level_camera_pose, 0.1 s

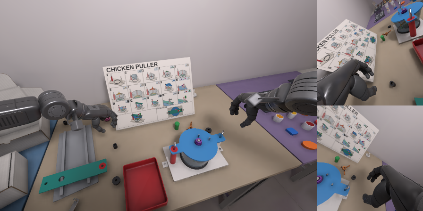R 288 352 333, 0 100 5, -8 -5 100, 42, tips 15 18 124, 24 75 125, 6 75 126, -10 40 66, -21 39 59. L -217 450 371, 4 100 5, -72 6 -69, 29, tips 15 -25 124, 24 -69 125, 6 -69 125, -10 -40 66, -21 -39 60. Base. Camera 547, 0 66 75, 100 0 0
R572588333500600505492495600042t500500500i500500500m500500500r500500500l500500500 L446612343504600505428506431029t500500500i500500500m500500500r500500500l500500500 B500500500

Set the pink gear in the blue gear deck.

L434617352503600505437506422029
